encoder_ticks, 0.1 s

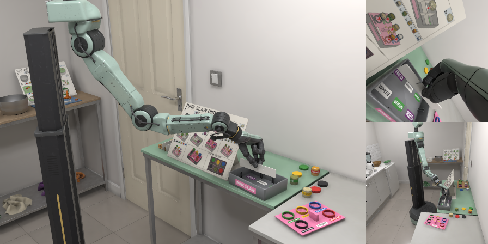R joints 27 32 66 27 -58 -74, 762 -268 110, 28 -34 -90, 84 54 6, 0, tips 20 48 148, 31 64 149, 8 65 150, -14 51 67. Torso joints 771. Base. Camera 219 -1857 891, 13 93 -33, 99 -15 -4
2361,2409,2796,2357,1389,1202,0,20,48,148,31,64,149,8,65,150,-14,51,67,771,0,0,2048

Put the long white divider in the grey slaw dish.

2363,2410,2791,2358,1396,1202,0,23,72,138,28,53,145,7,54,143,-13,51,68,771,0,0,2048
